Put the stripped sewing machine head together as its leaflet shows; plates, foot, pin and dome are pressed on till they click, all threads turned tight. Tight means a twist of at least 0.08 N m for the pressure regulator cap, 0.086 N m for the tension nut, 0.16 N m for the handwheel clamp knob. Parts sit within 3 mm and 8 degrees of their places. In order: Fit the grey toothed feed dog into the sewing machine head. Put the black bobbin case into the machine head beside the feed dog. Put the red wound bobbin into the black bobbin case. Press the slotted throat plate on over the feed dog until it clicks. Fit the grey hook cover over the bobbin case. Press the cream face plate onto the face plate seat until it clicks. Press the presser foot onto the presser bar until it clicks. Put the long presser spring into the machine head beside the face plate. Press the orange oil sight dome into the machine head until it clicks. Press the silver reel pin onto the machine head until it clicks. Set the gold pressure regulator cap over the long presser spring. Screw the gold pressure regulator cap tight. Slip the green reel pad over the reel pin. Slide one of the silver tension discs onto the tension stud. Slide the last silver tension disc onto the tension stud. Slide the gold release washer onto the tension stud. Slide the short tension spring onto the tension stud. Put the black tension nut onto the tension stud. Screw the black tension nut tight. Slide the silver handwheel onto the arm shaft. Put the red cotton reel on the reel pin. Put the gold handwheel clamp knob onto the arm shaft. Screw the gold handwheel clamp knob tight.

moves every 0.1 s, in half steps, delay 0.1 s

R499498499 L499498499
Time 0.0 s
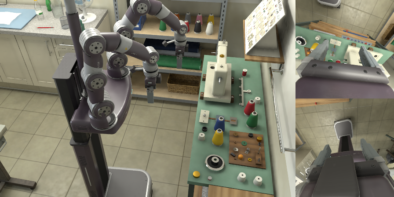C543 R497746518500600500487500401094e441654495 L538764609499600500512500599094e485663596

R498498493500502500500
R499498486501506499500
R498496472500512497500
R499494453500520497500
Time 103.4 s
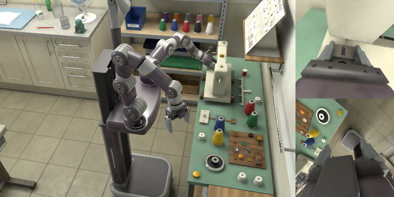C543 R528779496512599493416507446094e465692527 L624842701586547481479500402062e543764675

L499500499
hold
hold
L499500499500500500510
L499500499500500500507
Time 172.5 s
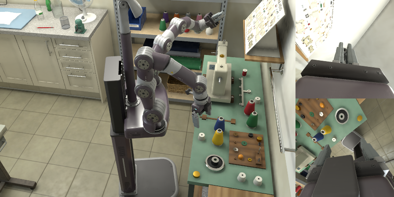C543 R559779505514599497433507426094e490692519 L612726681558438446440424523013e538732664

L489552509533486505500
L488554511534486506500
L489556512534488506500
L489558512534488506500
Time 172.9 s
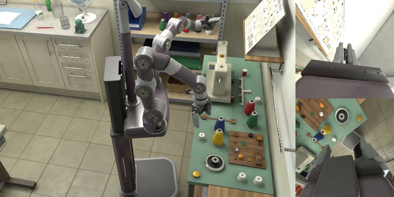C543 R559779505514599497433507426094e490692519 L609740684567458439442419493013e534735669

L489560512534488506500
L491560513534488506500
L492564515533488505500
Re500502500 L492568515533488505500e491502513
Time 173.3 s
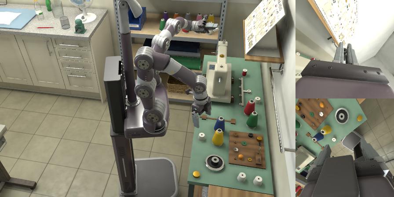C543 R559779505514599497433507426094e490692519 L607754688574477437448422467013e531737672

L492568515534488506500
L492570515534488506500
L495572514534490506500
L497574516536490505500
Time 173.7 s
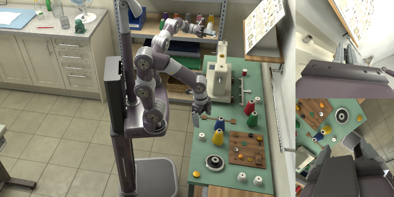C543 R559779505514599497433507426094e490692519 L606770692580496440454431444013e530738674

L497578516536488505500
L497580516536488508500
L498584517536490508500
L500586518534490506500
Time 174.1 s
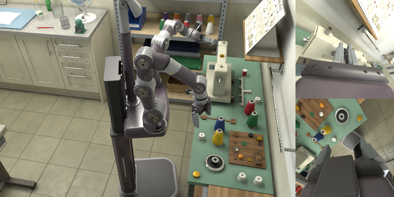C543 R559779505514599497433507426094e490692519 L606788696584515448462447424013e529742675

L503586518534490506500
L504590517536490508500
L505584512534492506500
L504574511530492505500
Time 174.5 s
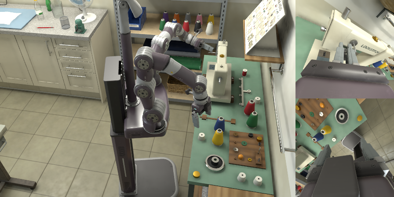C543 R559779505514599497433507426094e490692519 L606805699586529458469465412013e530745676

L502566510524492506500
L503560508523494504500
L505556510523494504500
L502558510523494504500
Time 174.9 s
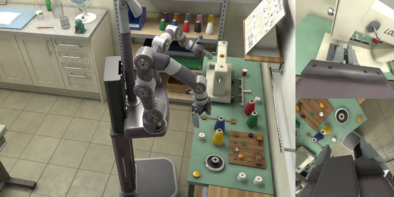C543 R559779505514599497433507426094e490692519 L607821702587539469474483405013e531751676

L501552508520494504500
L500542506516496503500
L502528504511498502500
L501516501507498501500
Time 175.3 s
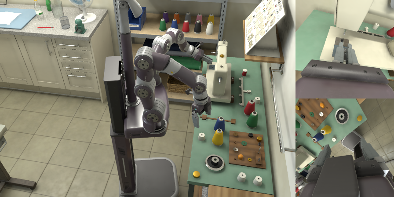C543 R559779505514599497433507426094e490692519 L608833704586546478477496403013e533756676

L500508500504498501500
hold
hold
hold
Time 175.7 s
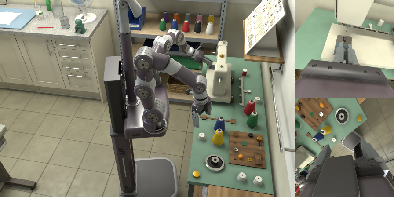C543 R559779505514599497433507426094e490692519 L608836704586547481478500402013e534757676

hold
hold
L500496497
hold
L500498497
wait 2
L508498497
L521500494
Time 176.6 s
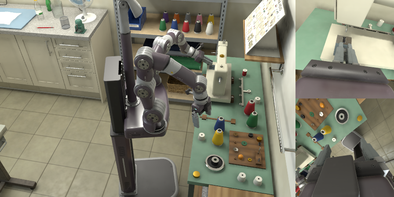C543 R559779505514599497433507426094e490692519 L609836704586547481478500402013e534757675

L532502491
L539502489
L542500489500498497500
L541500490
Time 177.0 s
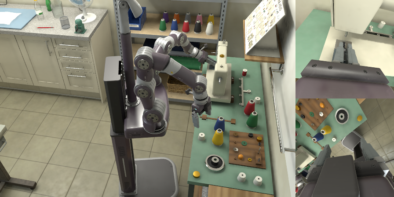C543 R559779505514599497433507426094e490692519 L616837703586547481478500402013e537760674

L535500491
L529500491
L525498493
L522498493
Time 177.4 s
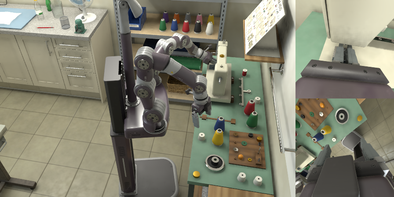C543 R559779505514599497433507426094e490692519 L625838701586547481479500402013e542764672

L517496493
L510496495
L504496498
hold
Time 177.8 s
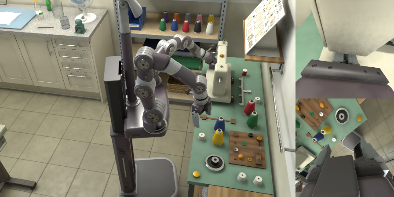C543 R559779505514599497433507426094e490692519 L628838701586547481479500402013e544765671

hold
hold
L498494496
L498490496
L497488497
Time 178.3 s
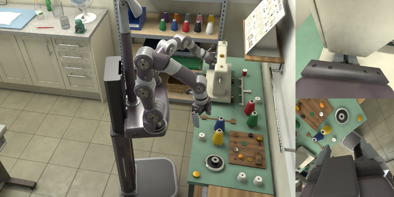C543 R559779505514599497433507426094e490692519 L628837700587546481479500402013e544764671

L497490497
hold
hold
L499492499
L499486499
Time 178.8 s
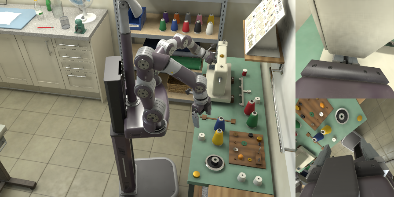C543 R559779505514599497433507426094e490692519 L628836700587546481479500402013e544764671

L497482497
L499478499
L499472499501502499500
L496468499
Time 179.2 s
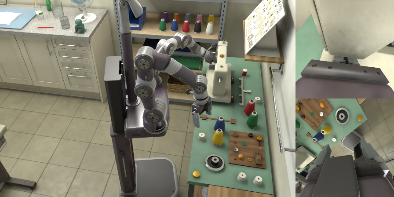C543 R560779505513599497433507426094e490692519 L628835701586548481479499402013e544761670

L496464499501500496500
L496462499
L496464499
L496464499
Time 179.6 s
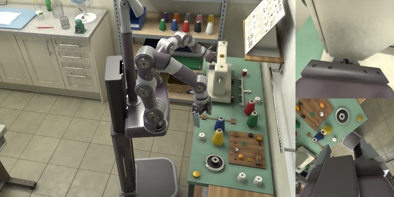C543 R560779505513599497433507426094e490692519 L628834701585549481479500402013e543760670

L494492495500500500500
hold
hold
hold
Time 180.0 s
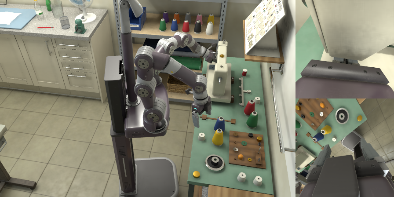C543 R559779505514599497433507426094e490692519 L628834701585548481479500402013e544761670

hold
hold
R496498496 L494494495
L494496495
L494498495
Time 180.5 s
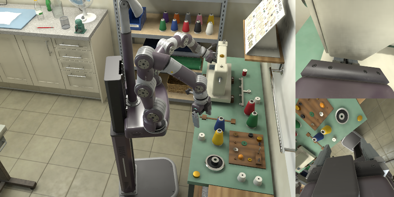C543 R559779505514599497433507426094e490692519 L628834701585548481479500402013e544761670

L494500495
L496502496
L496504496
L496506496
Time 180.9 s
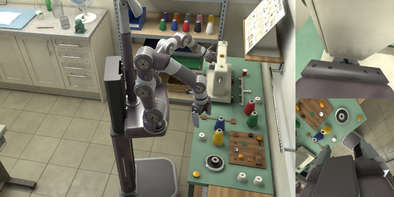C543 R559779505514599497433507426094e490692519 L628834701586548481479500402013e544761670

L496506496501500499500
L494506498500500497500
L494510498
L496514496500500500500
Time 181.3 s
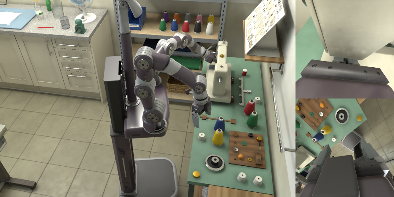C543 R559779505514599497433507426094e490692519 L628834701586547481479500402013e544762671

hold
hold
hold
R511504496 L496514496500500503510
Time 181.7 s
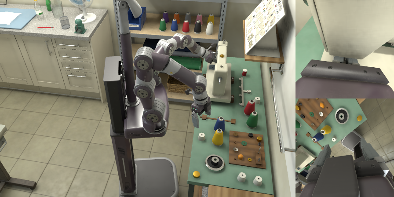C543 R559779505514599497433507426094e490692519 L628834701587546481478501402013e544763671

R527512494499498499490 L493514496500500503511
R550526488499496499500 L484510500
R570536482497496497492 L472496505499500501515
R584546478497494497500 L451488507
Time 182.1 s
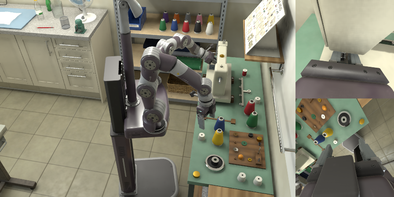C543 R567784503514599496434506425076e498692517 L626836701586547481478500402038e543763671

R589550478496494496492 L432484507499498501505
R591552479496494496500 L429480496496490504500
R591552479497494495491 L439480478489482509500
R592554477495494493500 L451480465485478511500
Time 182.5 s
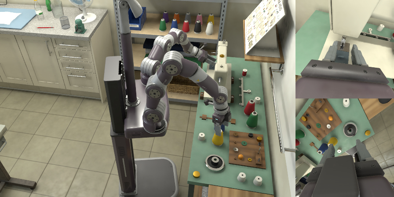C543 R587795499515599494438505422059e520695513 L613832701586548485484497401044e537755672

R591556476495492493492 L459480459484474512500
R591556479495492493500 L463478457482472514500
R591556482495494493495 L463476457482472514500
R588558482495494493500 L463476457482472514500
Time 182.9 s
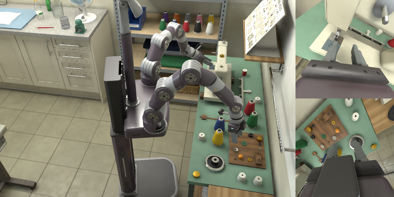C543 R607807495518598492442504419046e541705509 L604828693584554496505485401044e533740666

R587560483495492493500 L463474457482472514500
R586562485497492495500 L465472455482472514500
R584564486496494496500 L465472455485472514500
R576566490494494495500 L465472455485472514500
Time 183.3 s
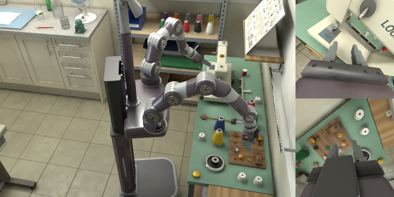C543 R626821491521597491446503416046e558720507 L597822684578562507528475407044e530727656

R568566493494492495500 L463470457482472514500
R552556495496494496500 L463470457482472514500
R537548501497494497500 L463470457484472515500
R527540503 L462470456485470514500
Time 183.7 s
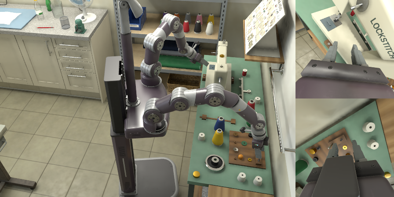C543 R639835490522597488450501413046e569737506 L590816675569571515550469419044e526715644

R520534504499496499500 L462468456485470514500
R513524503 L463468454485470514500
R507514501499498499500 L463470454485470514500
R501506501 L463472454485470514500
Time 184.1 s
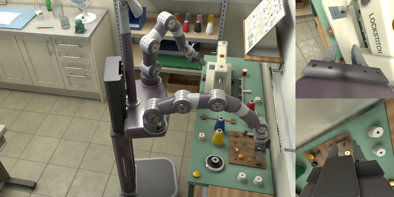C543 R643842491523597488452500412046e573746507 L582809666557579522569467436044e519706631

L463472454485470514500
L465472453485470511500
L463472451485470511500
L463474451487470512500
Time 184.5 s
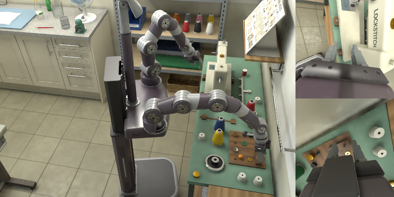C543 R644842491523597488453500412046e573747507 L574802656545586525585468457044e511699621

L465474453485468511500
L465472453484468509500
L463470454482470511500
L463468454481472512500
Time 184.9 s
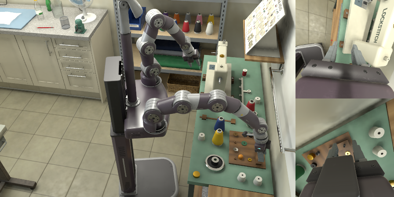C543 R644842491523597488453500412046e573747507 L567796647533591525594472481044e503694615

L465464455479472511500
L463462457478472510500
L465462458476474508500
L467464462478476510500
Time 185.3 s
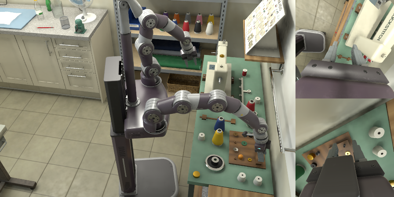C543 R644842491523597488453500412046e573747507 L560788637521596517597477505044e494692611

L471464466478478510500
L479472473482484508500
L485480481488488505500
L488488489492492503500
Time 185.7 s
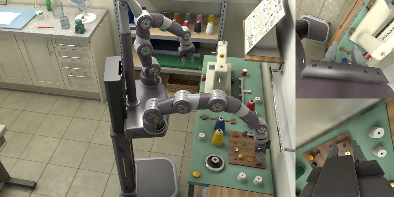C543 R644842491523597488453500412046e573747507 L554781631514599507596484522044e487692609

L491492495
L496496499499498501500
hold
L499498499
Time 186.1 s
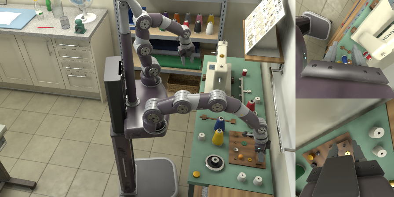C543 R644842491523596488453500412046e573747507 L553780630513599505596486526044e486692609

hold
hold
hold
R500496500 L497500503
L496502504
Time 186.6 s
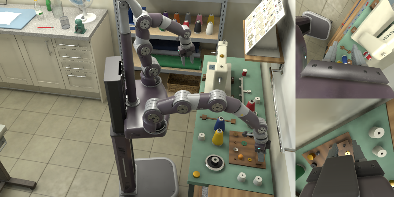C543 R644842491523596488453500412046e573747507 L553780630513599505596486525044e486692609

hold
hold
hold
R498510506500500500483
R498522509499500501476
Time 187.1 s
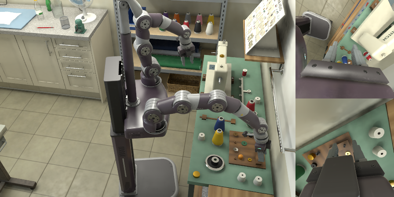C543 R644842491523596488453500412043e574748507 L553780630513599505596486525044e486692609

R498528506
R499528504
R497522503
R497514500
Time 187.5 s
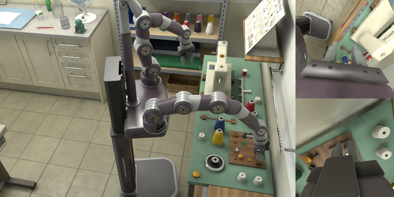C543 R644849492522597487453499412022e575753508 L553780630513599505596486525044e486692609

R497506500 L497498500
hold
hold
hold
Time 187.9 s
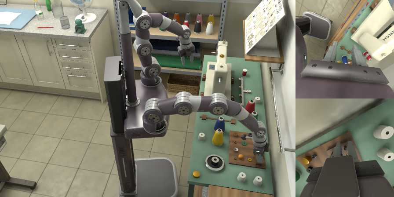C543 R644850492522597487453499412022e575753508 L553780630513599505596486525044e486692609

R499498501500500500478
hold
hold
R499498499
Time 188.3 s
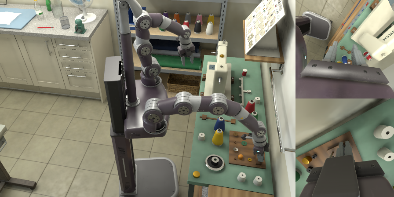C543 R644850492522597487453499412006e575754508 L553780630513599505596486525044e486692609

R499492499
R497482500
R497474500
R499468501
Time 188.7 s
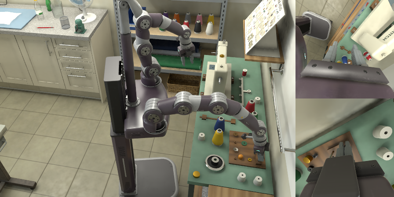C543 R644847492523597487453499412006e574751508 L553780630513599505596487525044e486692609

R499470501
R499478501
R497488500
R499494499
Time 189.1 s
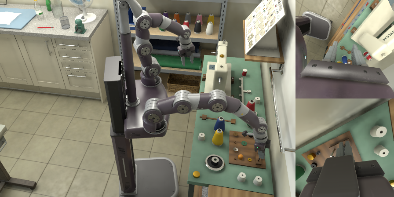C543 R644843492522597487453499412006e574748508 L553780630513599505596486525044e486692609

hold
hold
R489490504
R478478507
R460460512500498503500
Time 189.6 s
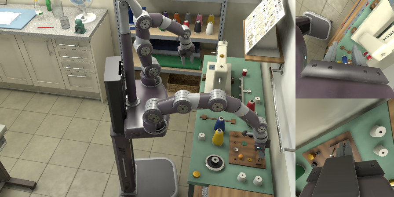C543 R643842492523597487453499412006e573747508 L553780630513599505596487525044e486692609

R444444518500496503500
R432436520501496501500
R425430522503496503500
R422430525502496504500
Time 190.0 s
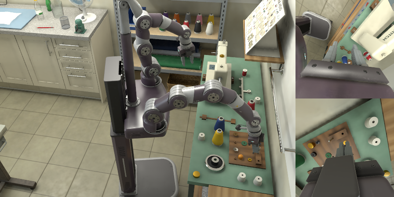C543 R630830496523597488455500411006e563727510 L553780630513599505596487525044e486692609

R421430523500496503500
R421430523500496503500
R418430523501496501500
R419432522501496501500
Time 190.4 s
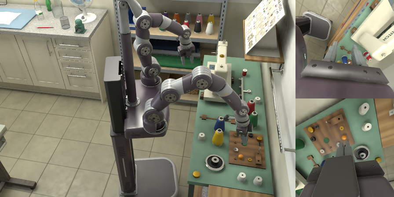C543 R616817501523597489458500409006e551714513 L553780630513599505596487525044e486692609

R421432523
R425436522500496503500
R432444520
R447458515500498500500
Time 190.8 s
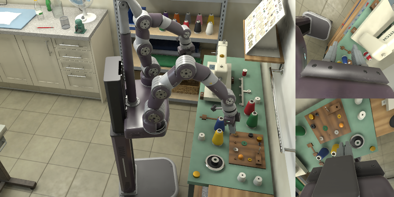C543 R597801506523597490461500408006e529699516 L553780630513599505596487525044e486692609

R465472509500498500500
R479482506
R486488504
hold
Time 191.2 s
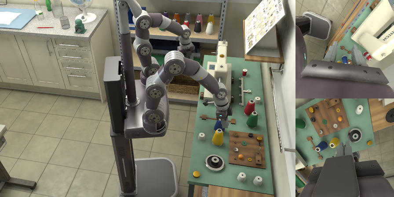C543 R591796508524597490462500408006e522697516 L553780630513599505596486525044e486692609

hold
hold
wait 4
R500500500
hold
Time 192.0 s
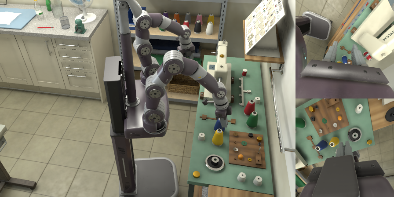C543 R590795509523597490462500408006e522696516 L553780630513599505596486525044e486692609

hold
hold
R497494500 L500494500
R497484500e500484500 L500484500e500484500
R499468499e503466500 L497470500e501468501
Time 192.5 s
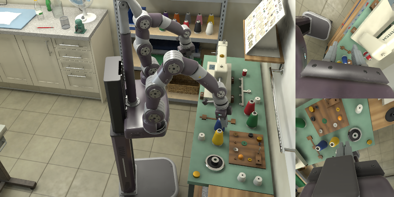C543 R590794509523597490462500408006e521696516 L553779630513599505596487525044e486692609

R500456500e503456500 L497456500e500458500
R497446500e496454499 L499446499e496456499
R497446500e494454500 L500444500e496456499
R500452500e499458499 L499452501e500458500
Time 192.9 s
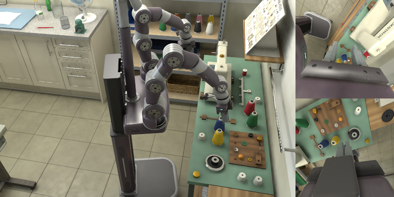C543 R590783508523597490462500408006e521685517 L553768630513599505596486525044e485681609

R500458500e501460499 L497458500e500458500
R500460500e501458499 L499460499e501458501
R499460499e503458500 L499460499e503458500
R497464500e506460500 L500464500e504458501
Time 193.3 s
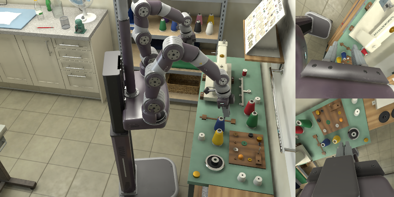C543 R590773508523597490462500408006e521676516 L553759630513599505596486525044e485672609

R497478500e507470501 L499478501e507466501
hold
R500498500
L499498499
